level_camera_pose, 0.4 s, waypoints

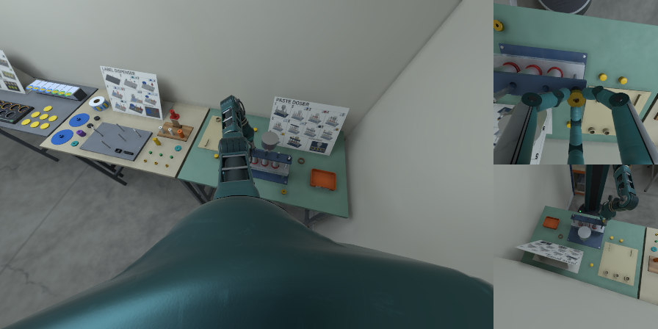R -12 698 493, 0 100 0, -79 0 61, 23, tips 0 -19 152, 18 10 152, -17 10 152. Base. Camera 902, 0 87 49, 100 0 0
R497674373500600500421500561023t500500500i500500500m500500500 B500500500

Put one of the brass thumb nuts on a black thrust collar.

R497675373499600500409499541028t500497500i502501500m498501500
